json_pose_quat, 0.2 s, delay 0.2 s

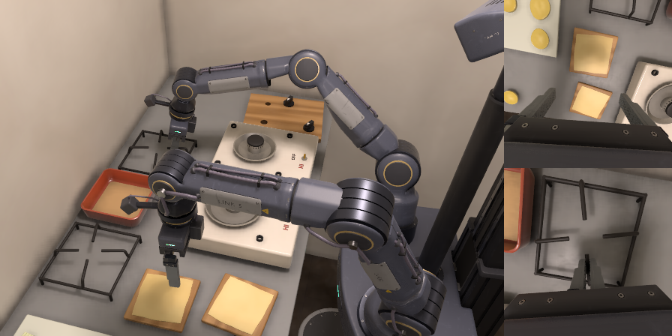R 671 -269 50, 21 3 -98, 15 -99 0, 6. L 525 202 190, 0 0 -100, 0 -100 0, 110. Base. Camera 331 791 1008, 8 -72 -68, -99 -14 3
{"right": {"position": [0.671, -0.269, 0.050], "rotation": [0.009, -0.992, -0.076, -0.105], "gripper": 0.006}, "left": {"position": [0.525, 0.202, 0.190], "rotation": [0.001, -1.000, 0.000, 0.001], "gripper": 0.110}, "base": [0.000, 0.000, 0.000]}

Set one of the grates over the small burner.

{"right": {"position": [0.662, -0.271, 0.094], "rotation": [0.009, -0.992, -0.075, -0.105], "gripper": 0.000}}
